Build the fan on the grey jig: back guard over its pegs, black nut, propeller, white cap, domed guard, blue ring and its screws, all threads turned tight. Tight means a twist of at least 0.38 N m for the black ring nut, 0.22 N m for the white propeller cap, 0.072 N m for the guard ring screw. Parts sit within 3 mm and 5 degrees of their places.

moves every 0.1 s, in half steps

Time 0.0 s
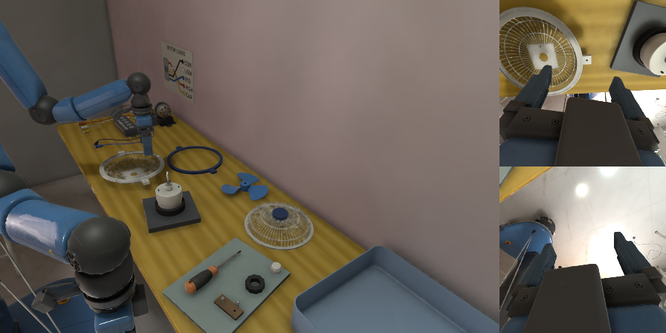C530 R457637329500600500539500408094e391592372 L416637512500600501539501408094e340601503

hold
B502498502
B507494507
B514489514
B520484520
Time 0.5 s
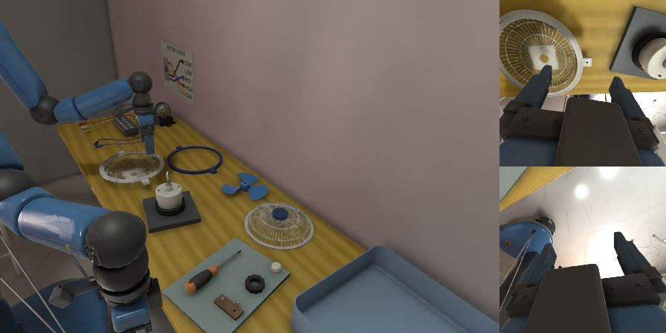C530 R465636333501600500541500409094e396592373 L418636513500600500542500409094e342601502

B526479526
B530476530
B532474532
B533473533
B533474533
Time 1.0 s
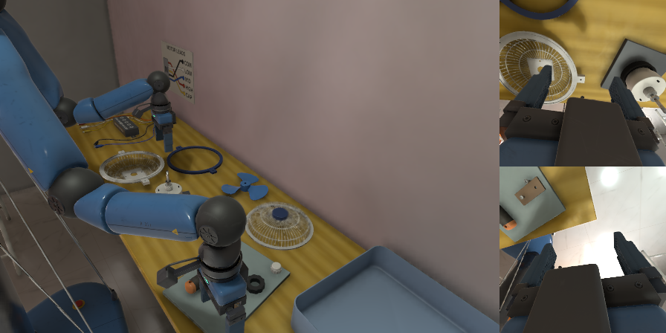C530 R500637346500600500552500415094e424592378 L431637520500600501552501415094e356601500

B530476531
B526479527
B522482523
B517487517
R496496500 B510492510
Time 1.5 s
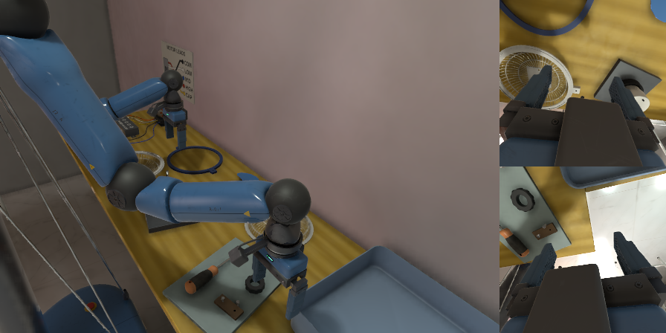C530 R523637360500600500559500420094e447592385 L440637527499600500560501420094e367601500

hold
hold
hold
hold
hold
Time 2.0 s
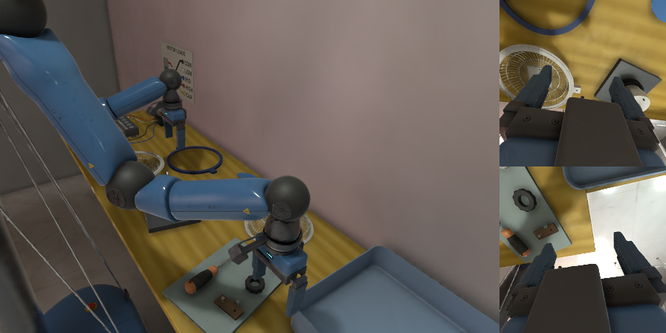C530 R522636360500600500560500420094e449592385 L438637527500600500560500420094e367601500

hold
R492502516500496500500 L486506508500500500462
R476500537501492498500 L461512518
R457500560499488497500 L431518533
R445500584499482497500 L409524546
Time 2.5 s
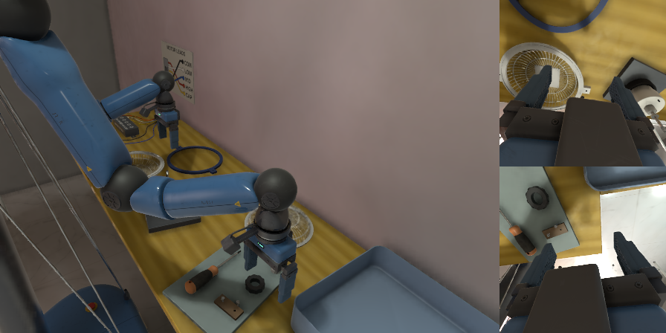C530 R517637370501600500565499424094e443596390 L428640532500600500560500420090e361603499

R437502597499480497500 L398530553
R437504600500478496500 L395532554
R439506601500478496500 L396534552
R439506601499478497500 L395534551
R440506595501478498500 L394532553
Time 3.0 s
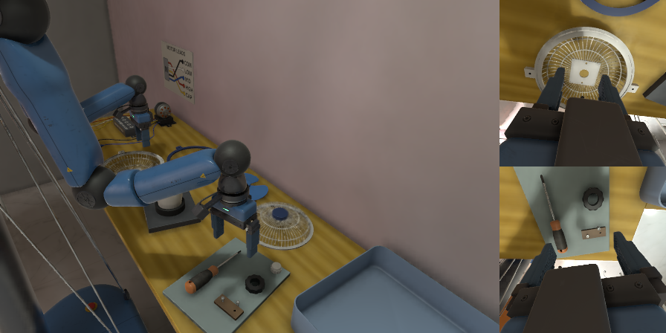C530 R499638398505600499580495440094e422605400 L399649547500600500560500420056e343607494

R446504586501480498500 L394532553
R458502566501486498500 L399530551
R474502540501492498500 L409528546
R489502519 L433520537
L458512524
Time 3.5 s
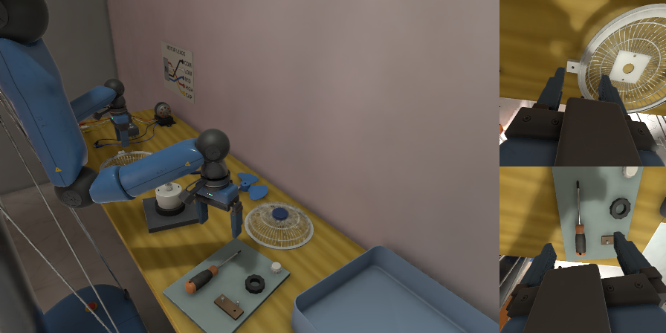C530 R490639411507600500585494448094e411606403 L375656559500600500560500420056e338607489

L479506511
R503500499
L500500500500502500500
hold
hold
